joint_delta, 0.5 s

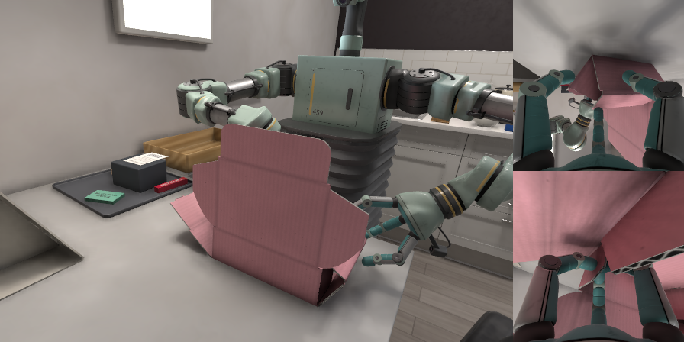R joints 82 14 -93 97 -154 96 141, 564 7 37, 44 5 -90, -12 99 0, 0, tips 0 -11 132, 5 5 132, -6 4 132. L joints 68 78 -89 120 -76 31 66, 439 240 68, 37 -72 -59, 64 66 -40, 79, tips 0 48 146, 41 -24 146, -41 -23 146. Torso joints 327. Base. Camera 978 379 381, -76 -56 -34, -61 79 5

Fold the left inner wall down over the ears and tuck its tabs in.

R495498499495502496497509t500515488i482488480m520487480 L493486465554281364818473t500487498i488507498m513507498 B500500500
